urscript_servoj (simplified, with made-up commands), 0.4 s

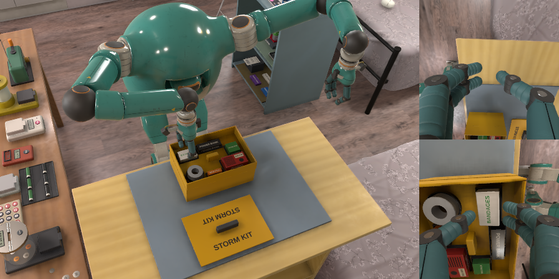R joints 133 61 -92 129 102 -74 -86, 379 -83 831, -1 0 -100, -100 0 1, 38, tips 0 -28 145, 12 27 147, -12 27 147. L joints 119 115 -78 110 -72 96 23, 416 455 927, 0 1 -100, 100 0 0, 19, tips 0 19 145, 12 -18 146, -12 -17 147. Torso joints 334. Base. Camera 1184 -361 1893, -59 26 -76, 37 93 3
right: servoj([2.3295, 1.0571, -1.6124, 2.2513, 1.7755, -1.2997, -1.4993])
right: rq_move(177)
right: set_thumb([0.000, -0.028, 0.145])
right: set_index([0.012, 0.027, 0.147])
right: set_middle([-0.012, 0.027, 0.147])
left: servoj([2.0804, 2.0022, -1.3595, 1.9116, -1.2624, 1.6673, 0.3979])
left: rq_move(216)
left: set_thumb([0.000, 0.019, 0.145])
left: set_index([0.012, -0.018, 0.146])
left: set_middle([-0.012, -0.017, 0.147])
set_torso([0.334])
set_base([0.000, 0.000, 0.0000])

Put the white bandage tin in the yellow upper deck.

right: rq_move(226)
right: set_thumb([0.000, -0.016, 0.145])
right: set_index([0.012, 0.015, 0.147])
right: set_middle([-0.012, 0.015, 0.147])
left: rq_move(215)
left: set_middle([-0.012, -0.018, 0.147])
